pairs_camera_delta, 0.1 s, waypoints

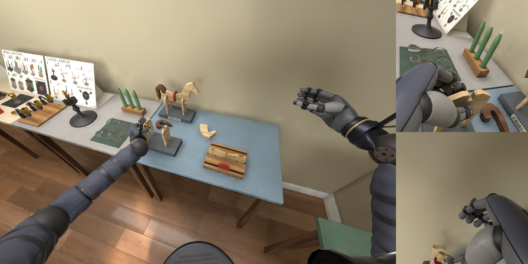R 310 -103 449, -80 -39 46, 60 -53 60, 66, tips 15 6 124, 21 87 126, 4 88 125, -12 88 122, -28 90 109. L -269 -24 778, 27 -21 94, 93 29 -20, 10, tips 16 -36 125, 21 -61 125, 3 -60 126, -12 -62 122, -28 -73 110. Base. Camera 691, 0 -67 -74

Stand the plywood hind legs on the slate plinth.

R: position x=-15 y=+8 z=+33 rotation rx=-2.9 ry=+2.4 rz=-4.0 grip=-14 thumb thumb_x=+0 thumb_y=+8 thumb_z=+0 index index_x=+0 index_y=-8 index_z=+0 middle middle_x=+0 middle_y=-8 middle_z=+0 ring ring_x=+0 ring_y=-8 ring_z=+0 little little_x=+0 little_y=-11 little_z=+1 | L: position x=-4 y=+1 z=-8 rotation rx=+0.1 ry=+0.0 rz=+0.0 grip=+9 thumb thumb_x=+0 thumb_y=+8 thumb_z=-1 index index_x=+0 index_y=-5 index_z=+0 middle middle_x=+0 middle_y=-5 middle_z=+0 ring ring_x=+0 ring_y=-5 ring_z=+0 little little_x=+0 little_y=-5 little_z=+0
